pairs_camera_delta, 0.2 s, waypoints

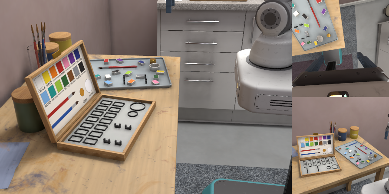R 98 -364 1430, 1 89 46, 17 -46 87, 110. Base. Camera 562, -1 -89 -46

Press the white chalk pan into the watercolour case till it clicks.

position x=+0 y=+0 z=+0 | base forward=+19 left=+0 turn_left=+0.0
